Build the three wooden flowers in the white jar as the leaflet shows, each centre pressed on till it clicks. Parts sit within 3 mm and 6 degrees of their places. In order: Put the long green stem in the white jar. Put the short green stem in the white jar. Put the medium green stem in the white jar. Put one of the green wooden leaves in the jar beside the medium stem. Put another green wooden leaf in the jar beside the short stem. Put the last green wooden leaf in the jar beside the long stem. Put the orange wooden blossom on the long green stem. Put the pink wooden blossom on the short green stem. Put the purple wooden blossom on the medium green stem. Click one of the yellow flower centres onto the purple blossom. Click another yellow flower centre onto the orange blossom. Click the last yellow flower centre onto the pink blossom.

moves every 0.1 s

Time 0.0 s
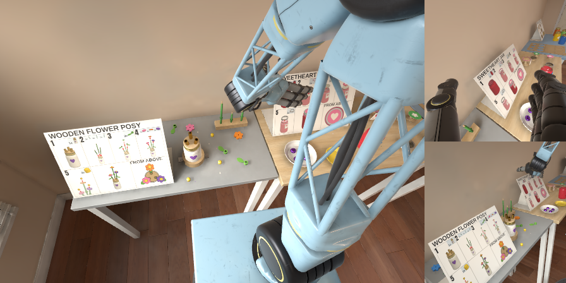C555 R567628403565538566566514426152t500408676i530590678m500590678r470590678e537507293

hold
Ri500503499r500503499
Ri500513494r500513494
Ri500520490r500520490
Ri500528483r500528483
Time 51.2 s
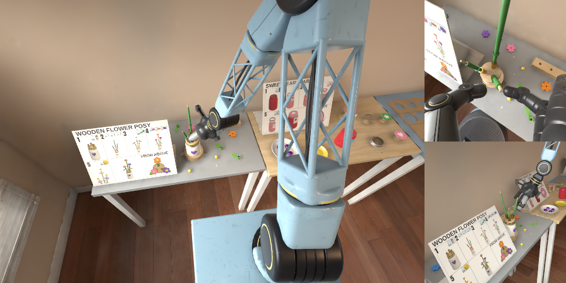C555 R486696394465586537579505561030t500472658i530623659m500525660r470621660e542529342

R516511493496503499500r500504496
R520521499493505498500r500503497
R523530505491506497500r500503497
R526536509490508496500
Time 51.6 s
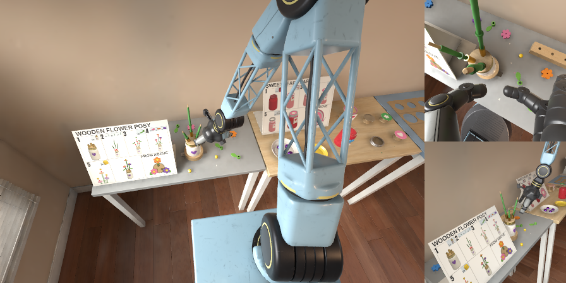C555 R496706394471591530584509554030t500472658i530623659m500525660r470619662e545533348

R527540514489509494500r500503497
R526542517488509492500r500503497
R523542519488510491500r500503497
R520542520488510490500r500507494
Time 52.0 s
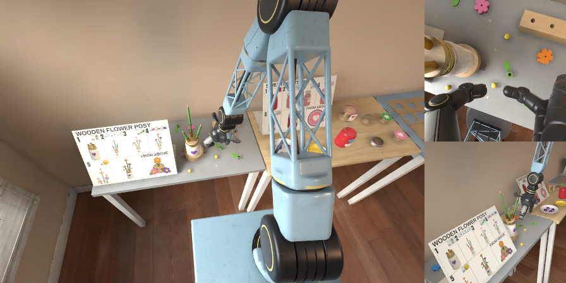C555 R507725401484597517592508539030t500472658i530623659m500525660r470617663e540546361

R517540520489510490500
R513536518490509490500
R510529514492507490500r500503497
R506523510495506492500
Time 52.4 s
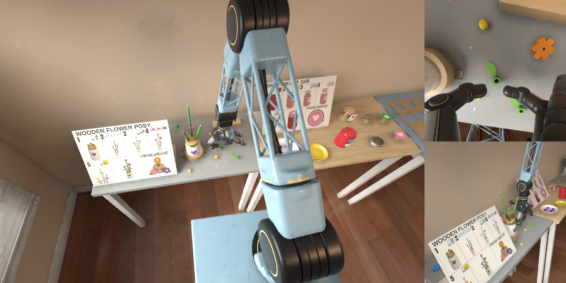C555 R513740408498600503596501527030t500472658i530623659m500525660r470624657e525560370

R503515507497504494500e478517506
R502508504498502496500e487510503
R501503502e493505501
Re495501499
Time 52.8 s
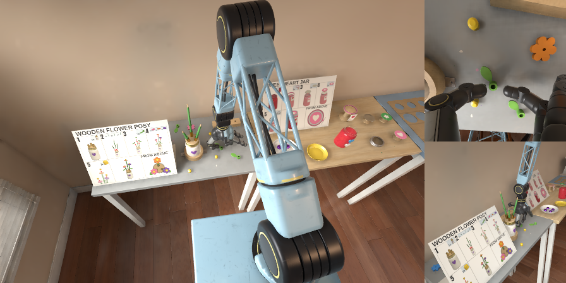C555 R514743409502600500597498524030t500472658i530623659m500525660r470625657e519566372

R500500500
hold
hold
R500501499
R499503497500499500500
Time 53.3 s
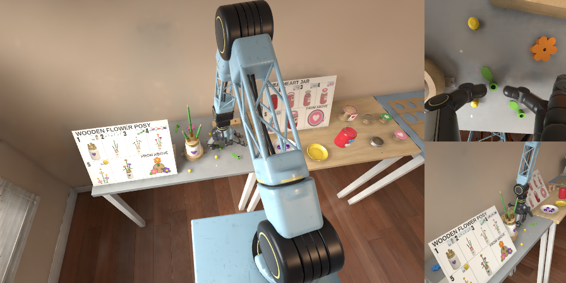C555 R514744409502600500597497524030t500472658i530623659m500525660r470625657e518566372

R499505497
R499506499
R500506500
R500505500
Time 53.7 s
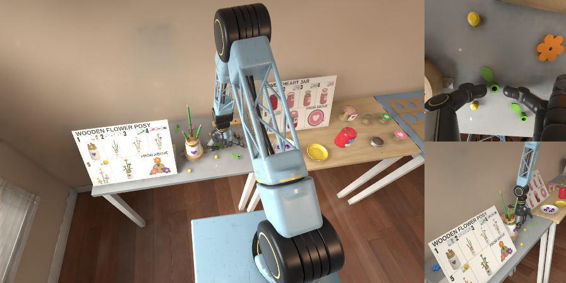C555 R513746408503600500597498525030t500472658i530623659m500525660r470625657e518568373

R500505500
R500505500
R500505500
R500500500
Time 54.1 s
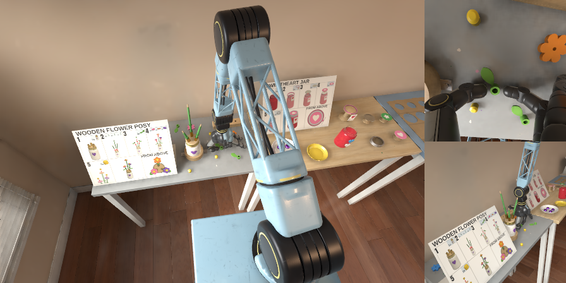C555 R513748408502600500597498525030t500473657i530623659m500525660r470625657e518569374

hold
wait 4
Rt500500501i500502498m500499500
R501500500t500504500m500496500
Rt500505500m500495500
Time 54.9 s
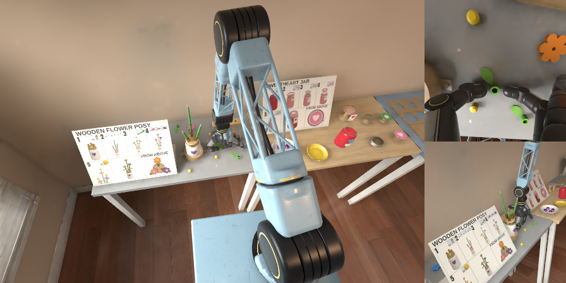C555 R513748408502600500597498525028t500473658i530623659m500524660r470625657e518569373

Ri500502498m500495500
Rt500503500m500495500
Rt500503500m500495500
Rm500495500
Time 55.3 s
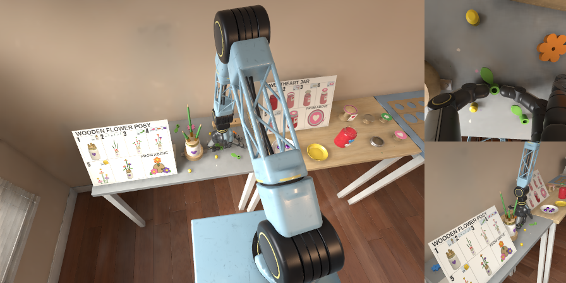C555 R513748408502600500597498525019t500477658i530622660m500519660r470625657e518569373

Rt500503500m500495500
Rt500499500m500499500
Rt500501499i500501499m500497498r500497502
Rt500503498i500497502m500494496r500493506
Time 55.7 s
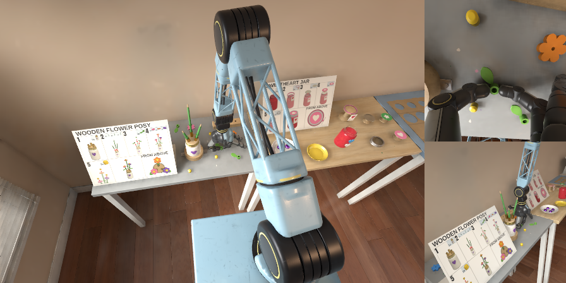C555 R513748408502600500597498525015t500478658i530621660m500516660r470624657e518569373

Rt500504498i500493505r500493506
Rt500505498i500492506m500493497r500492506
R500498500i500495504r500492506
R499495500i500496503r500492506
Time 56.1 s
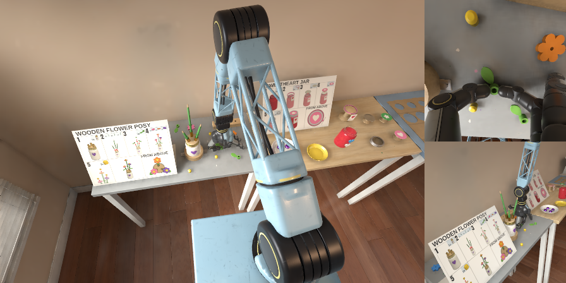C555 R514747408503600501597497524013t500479657i530612667m500515659r470615665e517569373

R499489499500497501500i500497502r500492505
R500483498500493502500i500498501r500492505
R500477497501487503500i500498501r500492505
R500473496502482503500i500497502r500492505
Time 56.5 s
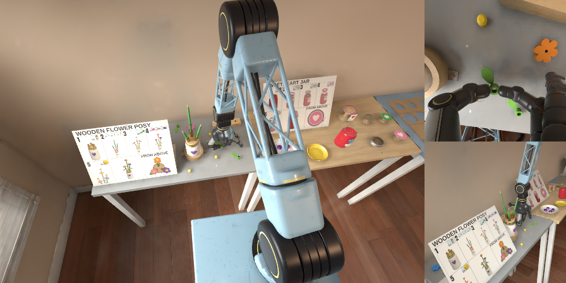C555 R513740408500600502594499535013t500479657i530608670m500515659r470605671e522562370

R499471494502477503500i500495503r500492504
R499471494502475503500
R500471494503474504500
R499472494503473504500i500498501r500497501
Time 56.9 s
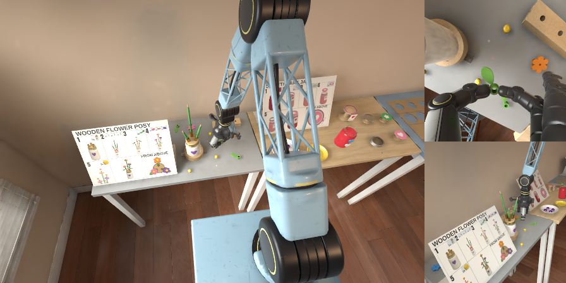C555 R513728405495600506574500567013t500479657i530604673m500515659r470597675e533551364

R499472494503473503500
R498473495504474503500
R498474495504474503500i500498501
R499474495504474503500
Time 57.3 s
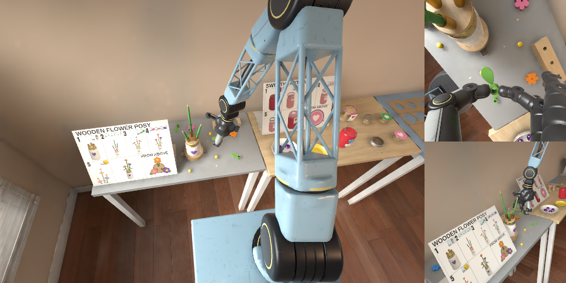C555 R512715403488599509541497591013t500479657i530602673m500515659r470595676e546542357

R499475494505474503500
R498475494505474503500i500498501
R497476495505474502500e538491486
R497477496506474502500e536493486
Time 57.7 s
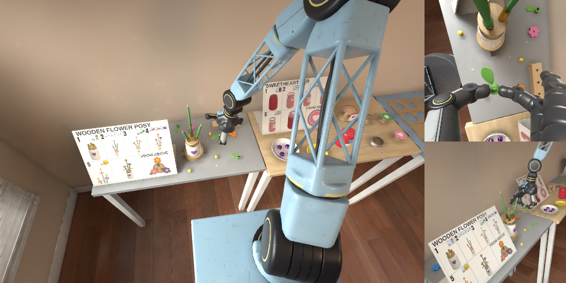C555 R511704400481598511502490599013t500479657i530600674m500515659r470595676e561537350

R497477496506474502500e535495486
R496478495506474501500e534497486
R496479495507475501500e533498487
R495480496507475501500e532500489
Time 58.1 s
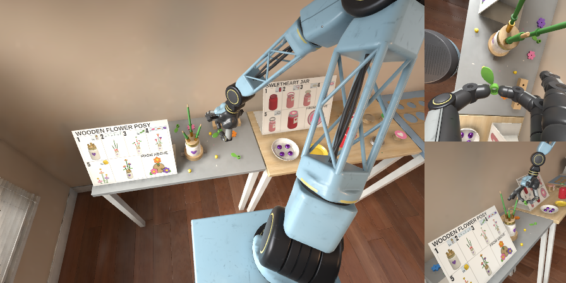C555 R509695399477596512468480593013t500479657i530600675m500515659r470595676e574534343

R495481496507474500500e530501490
R495482497507474500500e528503491
R494483497507474500500
R493484497507475500500
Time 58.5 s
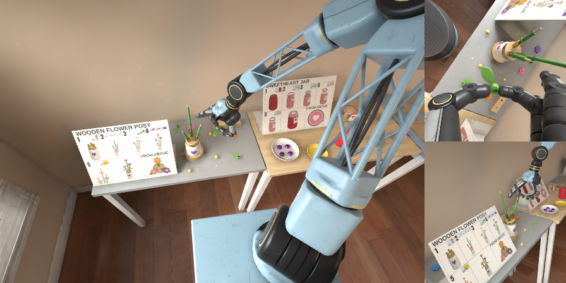C555 R506686397472595513431470566013t500479657i530600675m500515659r470595676e585534339

R492486497507475499500
R491487497507475498500
R490488498508474498500
R489489498508474497500
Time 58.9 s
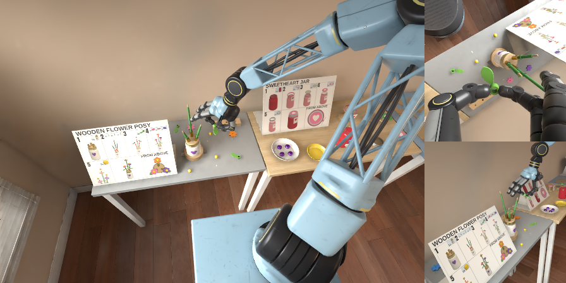C555 R503680395469594512411467531013t500479657i530600675m500515659r470595676e593537337

R489490498507475497500e514511505
R488492499507475497500e514514507
R489494500507475497500e511514509
R488495499507474496500
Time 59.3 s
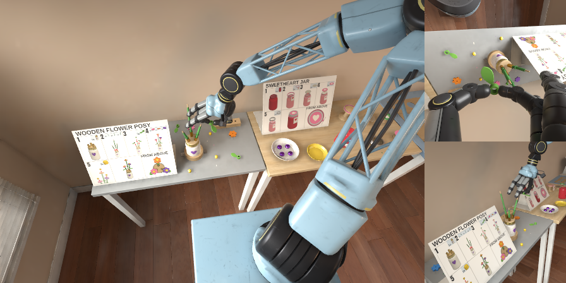C555 R498676395470595511405471490013t500479657i530600675m500515659r470595676e598541340

R487496500506474496500
R487497500506475496500
R488499501506476496500
R488501500506476497500
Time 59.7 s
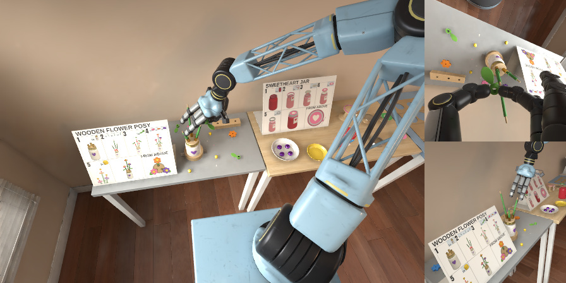C555 R492675395472596509415480452013t500479657i530600675m500515659r470595676e599547345

R489503501505480497500e502515514
R492504501504486498500
R495504501502492499500
R498503500
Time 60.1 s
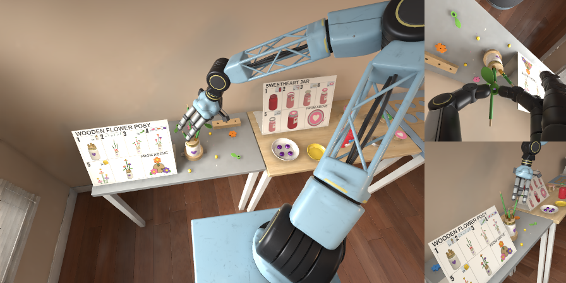C555 R489677395473596508428485432013t500479657i530600675m500515659r470595676e600552350

R500502500500499500500
hold
hold
R499500500
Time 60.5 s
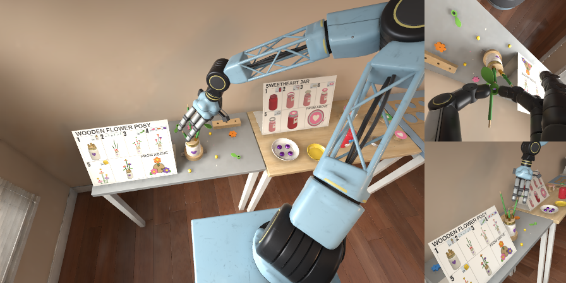C555 R489677395473596508429485431013t500479657i530600675m500515659r470595676e599553351

R499501500
R498502500501500499500
R498503500
R497504500500500499500
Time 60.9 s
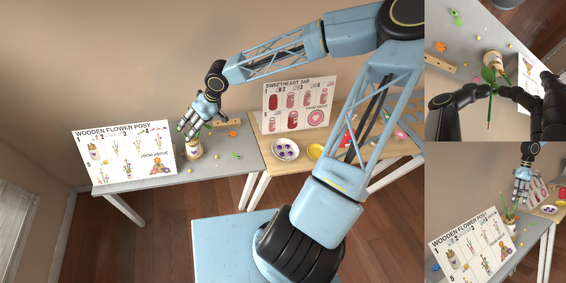C555 R488678396474596508428487431013t500479657i530600675m500515659r470595676e598552351

R497506501500500499500
R497508501
R497509500
R498510501
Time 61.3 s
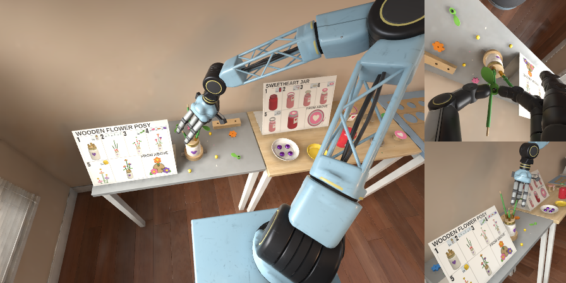C555 R486682396475596508428487431013t500479657i530600675m500515659r470595676e595553354

R498511501
R497513501
R496514501
R496515501
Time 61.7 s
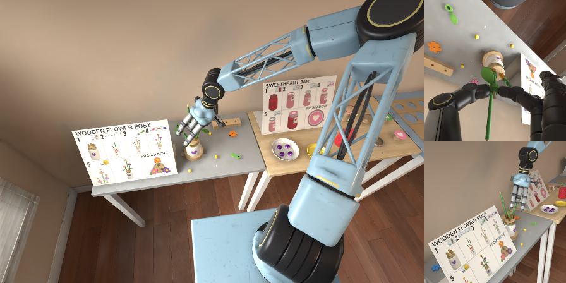C555 R485688397475596508428487431013t500479657i530600675m500515659r470595676e592555357

R497515502e493507509
R497515502e494508509
R497514501e494507508
R497512501e494506507
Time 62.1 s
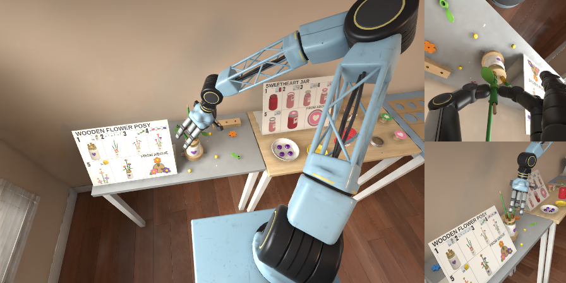C555 R484694397475596508428487431013t500479657i530600675m500515659r470595676e590559361

R497511501e494505506
R498510501e494504505
R498509500e495504505
R498507500e496503504
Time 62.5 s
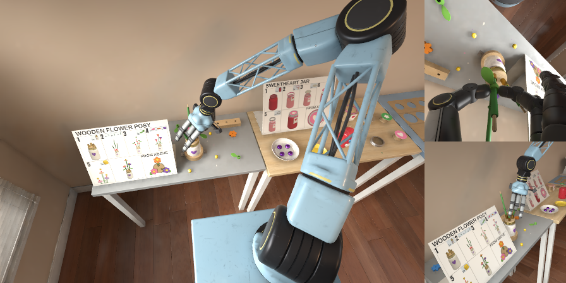C555 R483699398475596508428487431013t500479657i530600675m500515659r470595676e587561364

R499506500e497503503
R500504500e499502502
R501503500e499501501
R501502500e499500501
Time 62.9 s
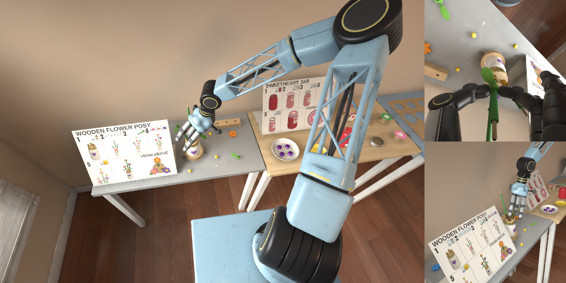C555 R482700398475596508428487431013t500479657i530600675m500515659r470595676e586562365

Re500501501
hold
hold
R500500500
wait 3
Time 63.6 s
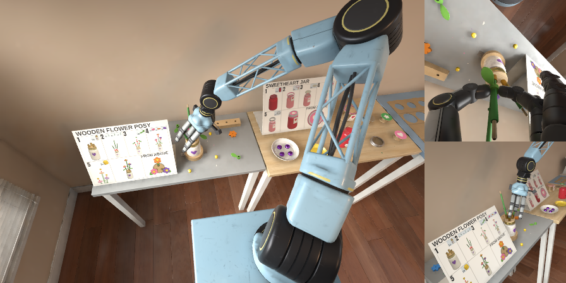C555 R482700398475596508428487431013t500479657i530600675m500515659r470595676e587562365

R500500500
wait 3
Ri500499500
Rt500502499m500497499
Rt500499500i500501500m500499500
Ri500501500m500501500
Rt500499500
Rt500499500m500501500
Rt500498500m500501500
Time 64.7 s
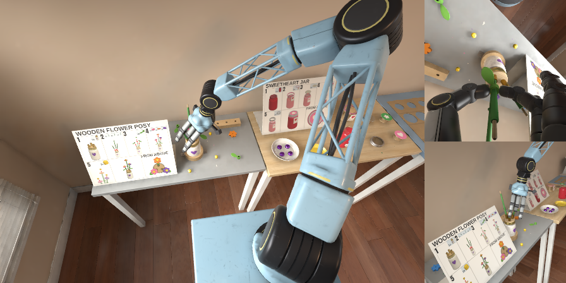C555 R482700398475596508428487431016t500478657i530600675m500517660r470595676e587562365

Rt500494501i500503498m500506500r500504498
Rt500492501i500513492m500510500r500515492
Rt500495500i500514491m500507500r500517491
Rt500499500i500514490r500516490
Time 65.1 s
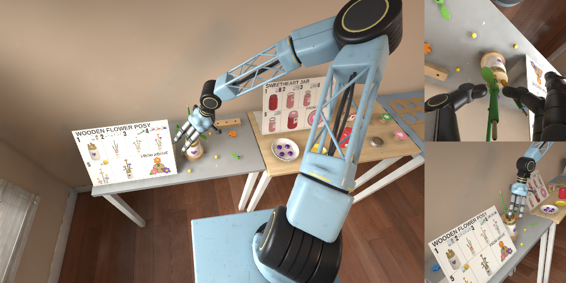C555 R482700398475596508428487431028t500472658i530607671m500524660r470604672e587562365

Ri500512491r500514490
Ri500511491r500512491
R501498500r500509493
R501496499r500505496
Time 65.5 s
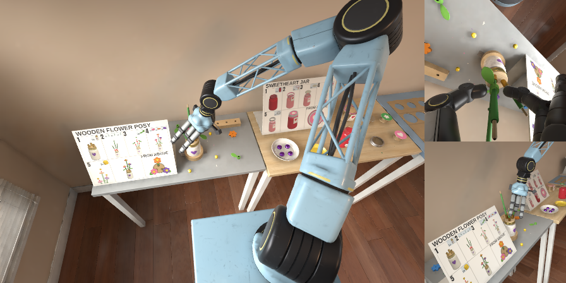C555 R483700398475596508428487431030t500472657i530622659m500525660r470622659e587562364

R504493498i500502498
R507490496
R513492493501501499500
R520496490501501498500
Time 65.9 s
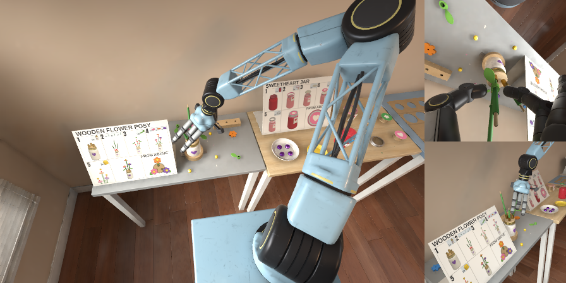C555 R485697396475596509428487432030t500472657i530624657m500525660r470625657e589558361

R528506487501502498500e510489487
R537516486501502497500e510492489
R542526489501503497500e510498493
R543533493500503497500
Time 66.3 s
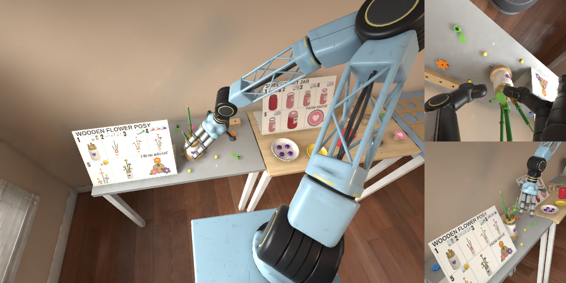C555 R501703391479597512425492434030t500472657i530624657m500525660r470625657e593554356

R544538497500503497500
R543541501500503497500e513519508
R540543503500503497500e517527511
R538544505500504498500e518531512
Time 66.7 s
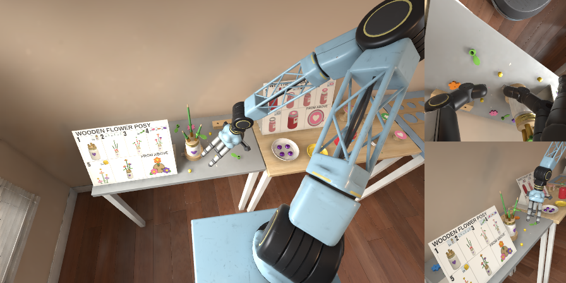C555 R520720391483598512422494437030t500472657i530624657m500525660r470625657e600563359

R534542505500503498500e518532511
R530539505500503497500e516532510
R524534504e515529508
R518527504500502498500
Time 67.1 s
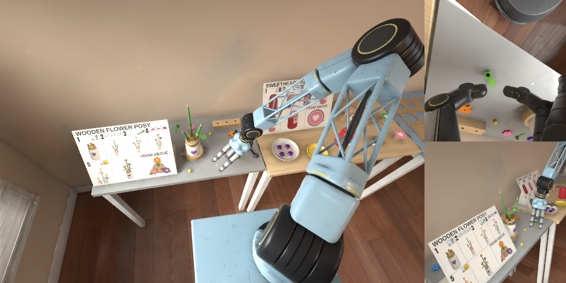C555 R533738393486598512420496441030t500472657i530624657m500525660r470624657e607577363

R511518502
R506511501
R503505501501501499500
hold
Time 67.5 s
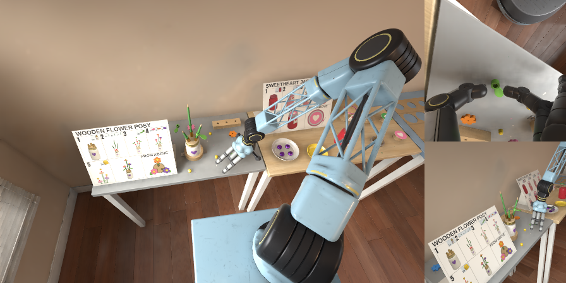C555 R536744394488598513419497442030t500472657i530624657m500525660r470624657e609582364

R499500500500500500500
hold
hold
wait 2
R499501500500499500500
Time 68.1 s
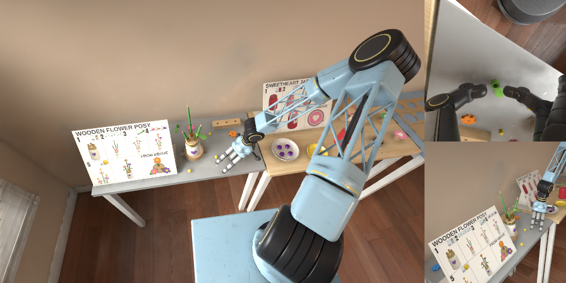C555 R536744394488598513419497442030t500472657i530624657m500525660r470624657e609582365

R499503500
R499505500
R499506499
R500506499
